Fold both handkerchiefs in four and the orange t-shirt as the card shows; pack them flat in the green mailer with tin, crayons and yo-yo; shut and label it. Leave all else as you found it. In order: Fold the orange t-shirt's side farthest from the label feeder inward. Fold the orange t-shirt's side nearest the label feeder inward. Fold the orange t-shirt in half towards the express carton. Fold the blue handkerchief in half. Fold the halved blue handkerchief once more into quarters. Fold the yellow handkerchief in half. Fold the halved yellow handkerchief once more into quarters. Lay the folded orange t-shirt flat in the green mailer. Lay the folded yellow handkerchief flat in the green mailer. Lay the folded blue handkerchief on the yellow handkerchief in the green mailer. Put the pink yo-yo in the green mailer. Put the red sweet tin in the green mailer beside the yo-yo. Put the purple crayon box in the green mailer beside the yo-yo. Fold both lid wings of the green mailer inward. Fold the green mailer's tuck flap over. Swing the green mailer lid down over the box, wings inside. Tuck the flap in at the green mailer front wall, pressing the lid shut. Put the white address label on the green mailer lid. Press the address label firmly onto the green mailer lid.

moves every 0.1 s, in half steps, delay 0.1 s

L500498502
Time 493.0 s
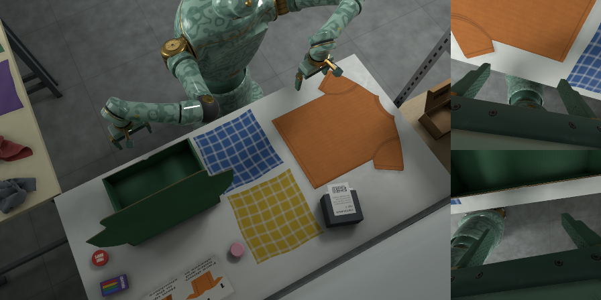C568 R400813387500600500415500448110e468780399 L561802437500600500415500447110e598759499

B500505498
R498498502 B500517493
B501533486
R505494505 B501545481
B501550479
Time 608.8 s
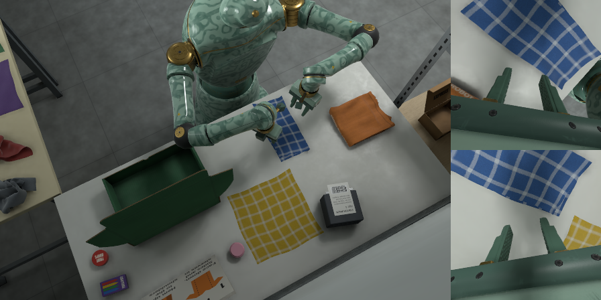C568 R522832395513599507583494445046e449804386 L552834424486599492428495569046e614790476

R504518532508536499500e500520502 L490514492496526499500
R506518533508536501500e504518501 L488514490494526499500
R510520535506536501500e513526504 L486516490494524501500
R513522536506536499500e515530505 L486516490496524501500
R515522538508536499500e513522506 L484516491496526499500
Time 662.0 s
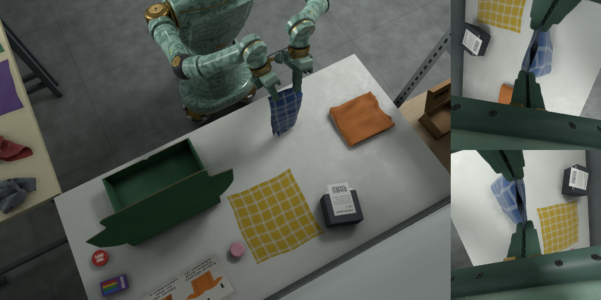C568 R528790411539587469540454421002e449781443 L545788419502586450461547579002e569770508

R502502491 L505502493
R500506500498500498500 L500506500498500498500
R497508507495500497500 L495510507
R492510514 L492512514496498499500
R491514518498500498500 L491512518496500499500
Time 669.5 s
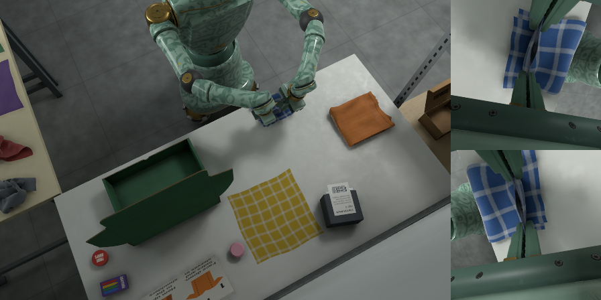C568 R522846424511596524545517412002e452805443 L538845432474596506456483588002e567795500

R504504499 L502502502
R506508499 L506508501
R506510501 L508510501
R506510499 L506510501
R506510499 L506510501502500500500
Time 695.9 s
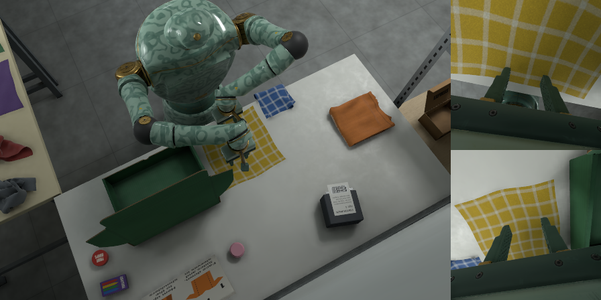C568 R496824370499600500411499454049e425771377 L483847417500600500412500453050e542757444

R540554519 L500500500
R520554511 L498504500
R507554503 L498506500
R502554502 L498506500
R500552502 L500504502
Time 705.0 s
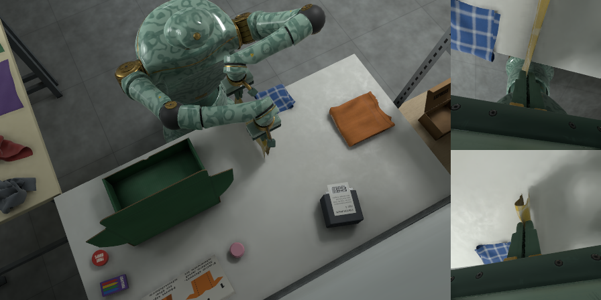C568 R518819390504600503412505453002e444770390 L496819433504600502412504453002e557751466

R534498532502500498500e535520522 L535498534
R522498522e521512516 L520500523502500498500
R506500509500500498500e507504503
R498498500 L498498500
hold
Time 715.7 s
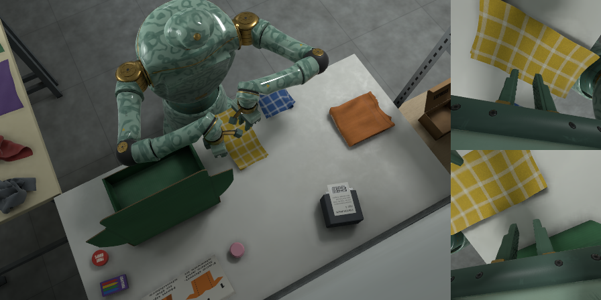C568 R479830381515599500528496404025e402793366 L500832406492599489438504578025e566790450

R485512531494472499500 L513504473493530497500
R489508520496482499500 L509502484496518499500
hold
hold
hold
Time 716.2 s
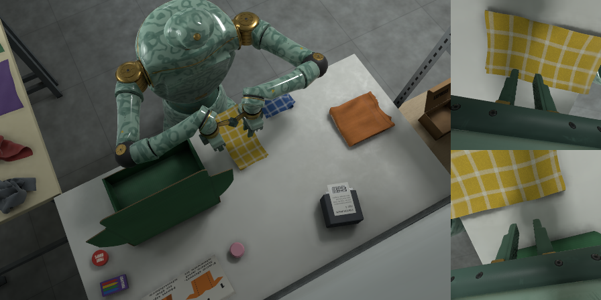C568 R476833387517599498545491411025e401796366 L503833401491599486455509589025e566795449

B497501500
B487502501
B474504501
B461507502
B451509502
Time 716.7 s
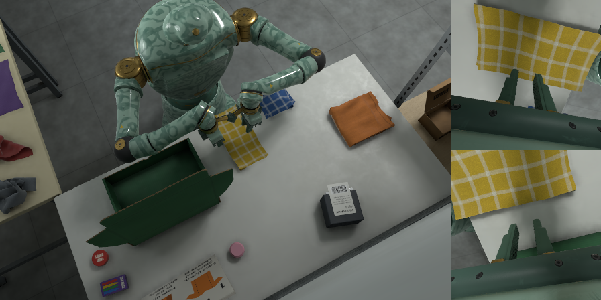C568 R474833394517599499545491411025e399796371 L501833408491599486455508589025e564795455

B444510502
B442510502
B443510503
B447509503
B455508502
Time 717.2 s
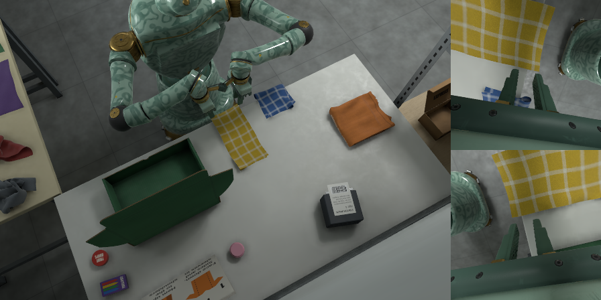C568 R466832425517599499546491412025e392796400 L493833439491599486454509588025e556794485

B465506501
B478503501
hold
hold
hold
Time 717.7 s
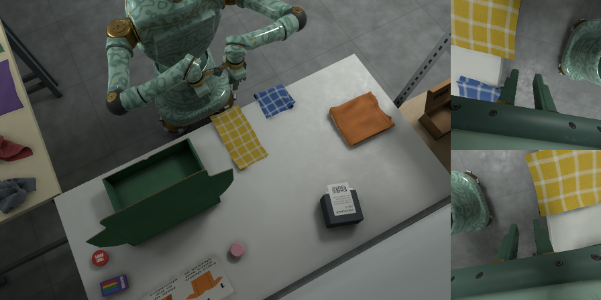C568 R462832438517599499546491412025e388796415 L489833452492599486454509588025e551795501

hold
hold
hold
R500504500498500500500 L500504500
R498524502491500496500 L494522501491500496500
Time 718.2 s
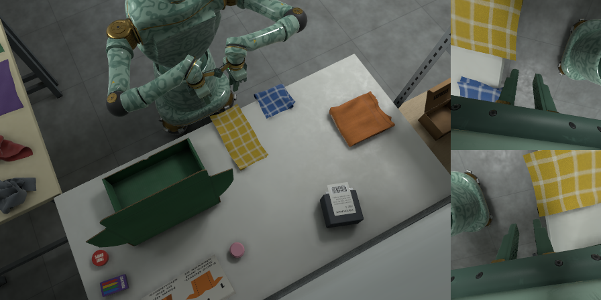C568 R463833437517599499546491412025e388796415 L489833451491599486454509588025e552794501

R499546506482502493500 L490544500484500489500
R499554504480502491500 L489552498481500487500
R499552504478502492500 L492550499481502487500
R499548504478502492500 L492546499481502487500
R499544504478500492500 L492542499479500488500
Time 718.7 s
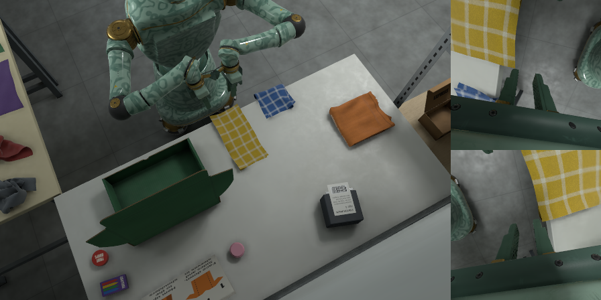C568 R462845438523596482544473414025e387803415 L487845451501596471456526586025e551801500

R499540504480500491500e503538504 L494536499479500488500
R501534504478502490500e505536505 L494532501479500486500
R500528502473502487500e507532505 L496528501475500484500
R500524502469500485503e507532507 L498526500470500483503
R500524502467500484500 L500526498468500483500e487540494
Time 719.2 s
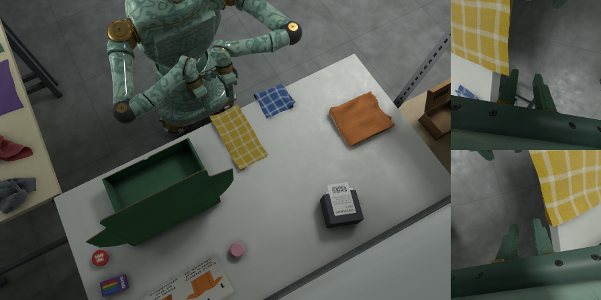C568 R462856439532586461539450422025e388813416 L485855451513586451461550577025e549809498

R502522502467500484500 L498522498467502484500
R502520500467500484500 L498520500466500482500
R502516500466500482500 L500516498466500482500
R500512502466500482500 L500512498466500482500
R502506502467500484509 L500506500467502484509
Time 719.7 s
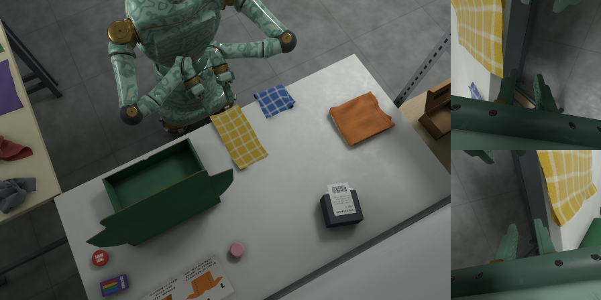C568 R463861439544563436529423443028e391823419 L485860450525564427471577557028e544820496

R502500502471498485500 L498502498469504485500
R502496502473496485507 L498498498473504487511
R502494500475494486500 L498494498474504489500
R502492500475494486507 L500494498474506489506
R504488499475494486500 L499492496475506488500e495498495
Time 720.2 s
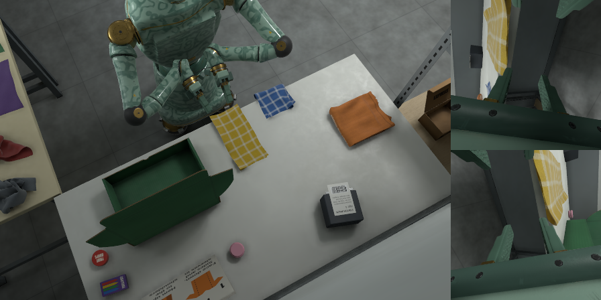C568 R464861439554538424518407466051e393830422 L485860449529537412483593534050e541828497

R504486499475494486507 L499488496475506488507
R504482497475494486500 L499484496474506489500
R502478498477496486506e496508503 L501482496474506489507e501514508
R502474498477496486500e491512504 L501478496475506488500e504516511
R502472500477496486500e492508501 L501476496476504490500e503510508
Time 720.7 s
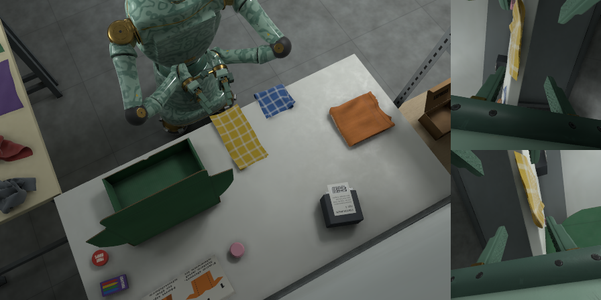C568 R465856438561512421506401489064e393831422 L485857448527512404495599511064e540829497

R502482500484496491500e496502501 L500484498484502493500e501504504
hold
hold
hold
R506498491500500500496 L502498489500500500496
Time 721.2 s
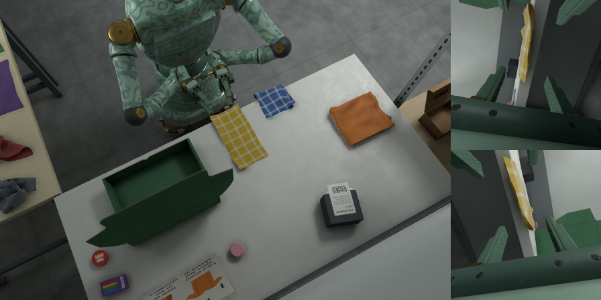C568 R465854438563501422500400499064e392832423 L485854448526502403500600501064e540831498

R513496481500500500492 L506494479500500500492
R514496479 L508494476
R513498481500500500497 L508494478500500502497
R511498482 L509496480
R511498482500500500496 L509498480500500500496
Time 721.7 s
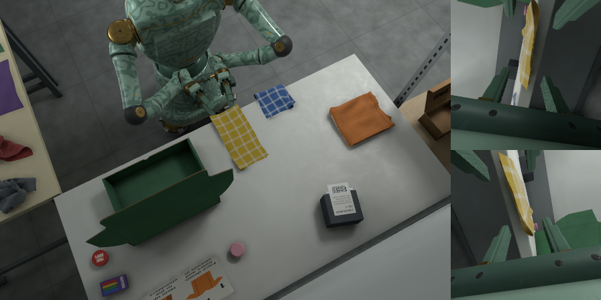C568 R468853433563501422500400499053e393828421 L487853442526502403499600501053e541826496

R511498484 L507498482
R509498484500500502497 L507496484500500500497
R507498484 L507498484
R506498487500500500500 L508498486
R505500493 L504498491
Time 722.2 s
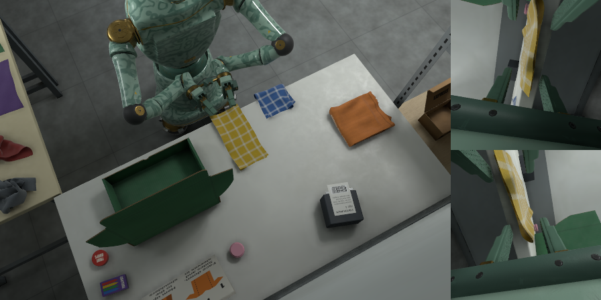C568 R471853428563502422501400499046e394823420 L489853437526502403499600501046e541822494

hold
hold
hold
R498498500500500500492 L498498502500500500492
hold
R500500500
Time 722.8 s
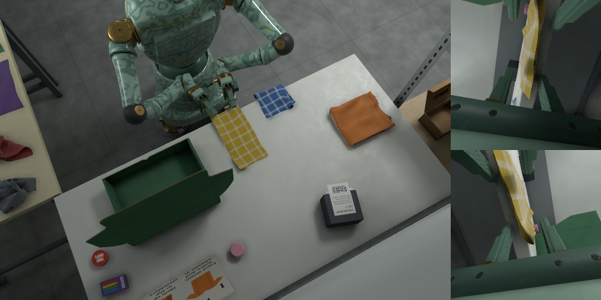C568 R471853427563502422501400498038e394823419 L489853436525502403499600502038e542821494

hold
R500500502500500500492 L500498500500500500492
hold
hold
hold
R500498500500500500492 L500498502500500500492
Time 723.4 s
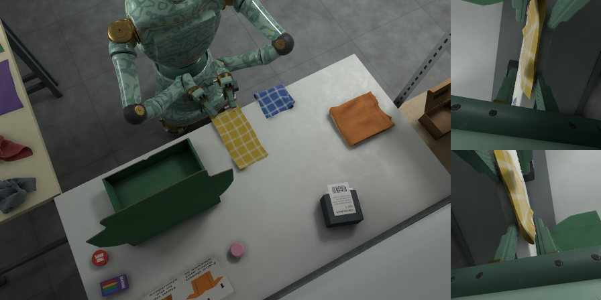C568 R471853427563502422501400498030e395823419 L489852436525502403499600502030e542821494

hold
hold
L498498500
R498500500500500500492 L498498500500500498492
hold
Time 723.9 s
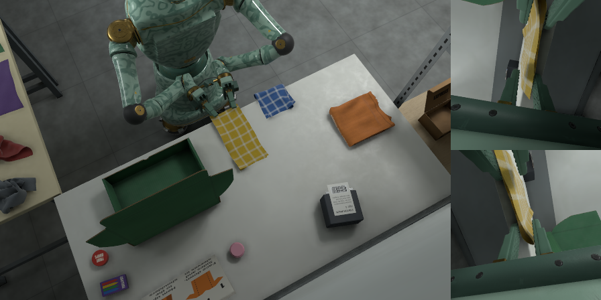C568 R472853427563502422501400498014e395823419 L489852436525502403499600502014e542821494

L500498502500500500500
R500498502
R500498502500500500486 L500498500500500500486
hold
hold
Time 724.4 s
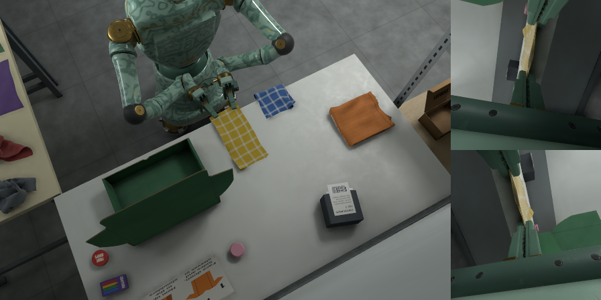C568 R471853427563502422501400498002e394823419 L489852436525502403499600502002e542821494

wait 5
R500486502509500504500 L498486502509500506500
R498472502520500509500 L498472502518500511500
R499464504523500512500 L496466503523500512500
R499466504523500512500 L496466503523500512500
R499468504523500512500e492462491 L499466504523498512500e513458502
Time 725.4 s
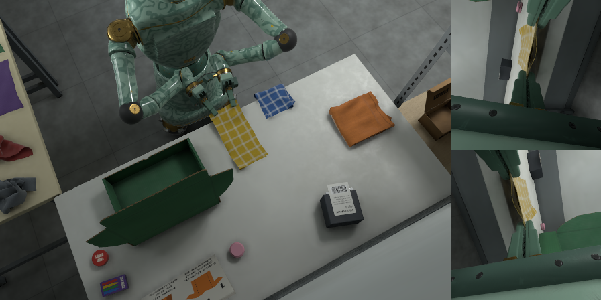C568 R471848428562517423508402485002e392818418 L489847437525517405492598515002e544815495

R497466505523500512500e492460491 L497466505523500512500
R497466505523500512500e491460494 L497466505523500512500
R499466504523500512500e493460495 L499468504522500510500
R497468505522502510500e493458495 L497468505522500510500
R497470505522502510500 L497468505523500512500
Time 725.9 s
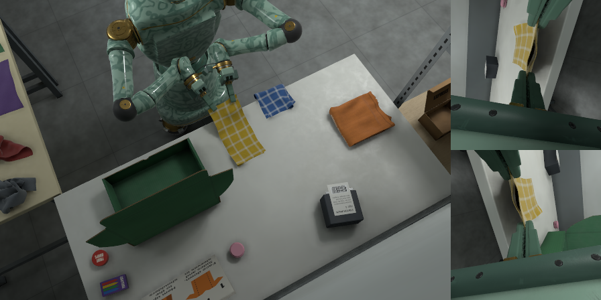C568 R471839429559540430518409464002e390807416 L489838438522539411482592536002e547803496

R497468507523500512500 L497466507523500512500
R497468507523500512500 L497468507523500512500
R497468505523500512500 L497468507523498512500
R497468505522500510500 L497468507522498510500
R495468507520500509500 L495468507520500511500
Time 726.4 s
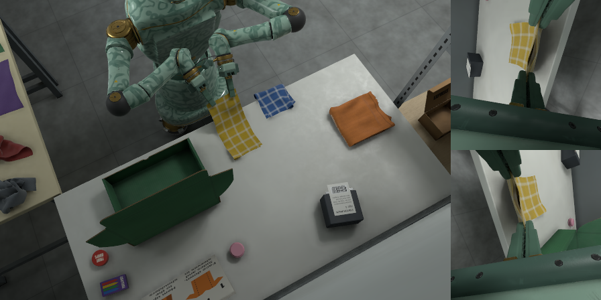C568 R470830430553560440527421445002e388795415 L488829439517560422472579554002e549791499

R496470509518500509500 L495468507518500509500
R497470507516500509500 L497470507516500509500
R497470507516500509500 L497470507516500509500
R497470507518500509500 L495468507516500509500
R495470507518500507500 L495468507516500507500
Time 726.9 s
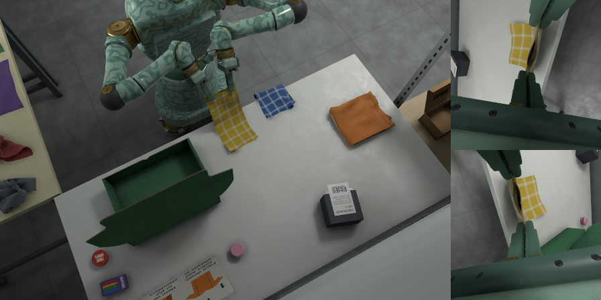C568 R469822432548573451534434433002e385786416 L487821441511573433466566567002e550782502

R496468509516500507500 L496470509516500507500
R496468509516500507500 L496470509516500509500
R496470509516500509500 L496470509516500509500
R496474509516500507500 L495472507516500507500
R497484507509500504500 L497484505511500504500
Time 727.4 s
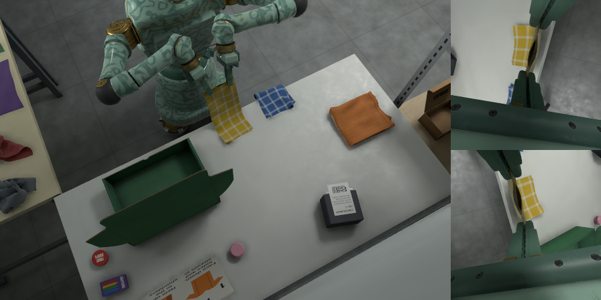C568 R468814434542583464538448424002e384779418 L486813443505583445461553576002e549775504

L498494502
R500498500
hold
hold
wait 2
R496516509504500501500 L498514511502500502500
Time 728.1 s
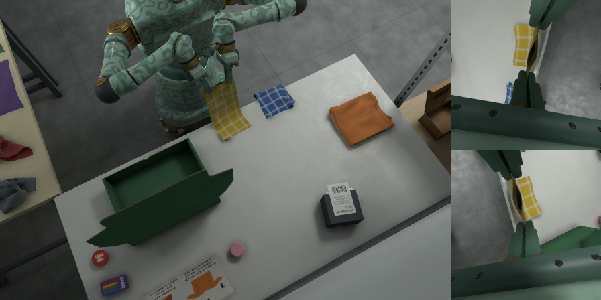C568 R468812434541585466539450423002e384777418 L486811443504585447461550577002e549774504

R493532518507500505500 L495530517507500503500
R495534517509500504500 L493534518509500504500
R497530515509500504500 L495530515509500504500
R496528511507500503500 L496528511507500505500
R495526507507500503500 L497526507507500503500
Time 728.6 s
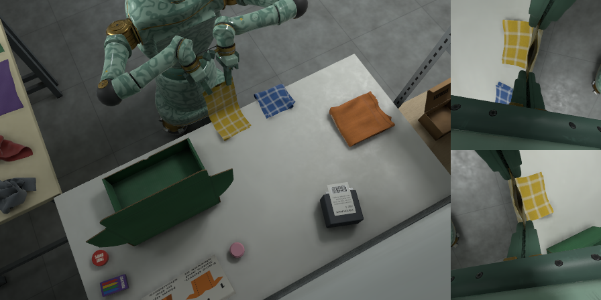C568 R467820438538588471540456420002e385780417 L484819447501588453459544580002e550777504

R497522505507500503500 L497522505507500503500
R498520502505500503500 L497520505505500503500
R498518502505500503500 L499518504505500503500e503522495
R500514502507500503500 L500514502507500503500
R502510498509500504500 L501510496509500504500
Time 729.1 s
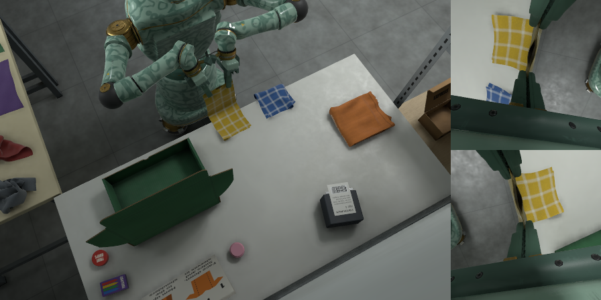C568 R466826439536590476542462417002e385784417 L484825448498590457458538582002e550781503

R502508491511500506500 L502508491511500506500
R507508484514500508500 L507508484514500508500
R510506478514500508500 L511506480514500508500
R514506475513500506500 L512504475513500506500
R514506475513500506500 L514506475513500506500
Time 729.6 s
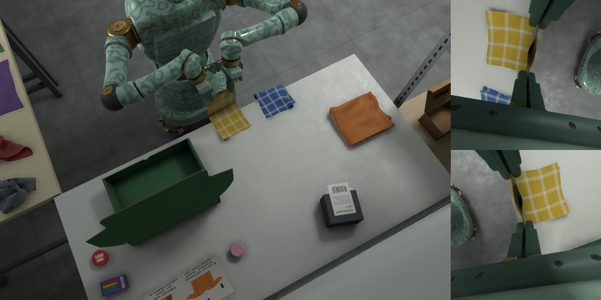C568 R468829434530595487544474414002e386787416 L486827443493595468456525586002e550785502

R513506473514500508500 L515508473514500508500
R513508471514500508500 L515508473514500508500
R513510471516500507500 L515510471514500508500
R515510471516500507500 L515510471516500509500
R515512471516500507500 L515510471516500509500
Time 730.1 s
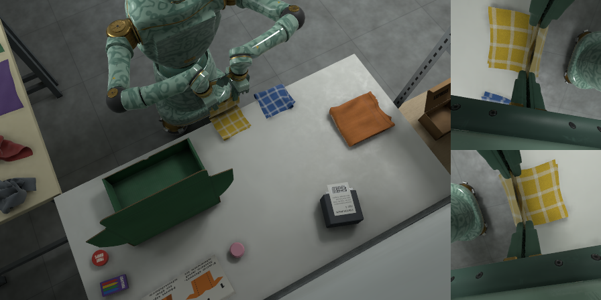C568 R472831427523597501545490411002e389790416 L490830435486597482455510589002e548788498

R515514471516500507500 L515512471516500507500
R513514471514500508500 L513514471513500506500
R513516471511502506500 L513516473511500506500
R514518475511502506500 L514520475511500506500
R512520475511500506500 L512520475511500506500
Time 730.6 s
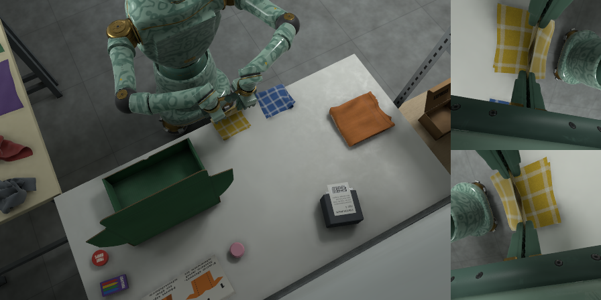C568 R477836418516598515545506411002e396793417 L494834427479598496455494589002e543791492

R510522478511500506500 L512520477511500506500
R509520482511500506500 L509520482511498506500
R508518486509500504500 L508520486509498504500
R506520489507500505500 L506518489507500503500
R504518491507500505500 L502518491507500503500
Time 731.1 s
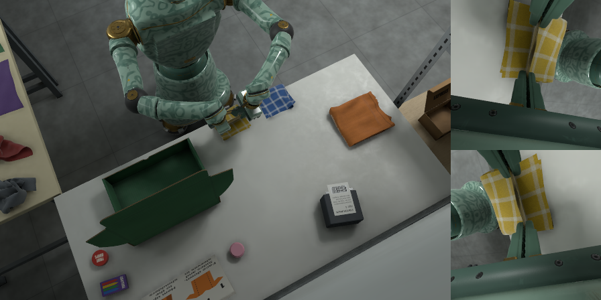C568 R479842413511596525545518412002e404796418 L497841422473596506455482588002e538795487

R503518493507500503500 L505518493509500504500
R503518495509500502500 L503518495509500504500
R502516498509500504500 L501516496507500503500
R500508500
L498502502
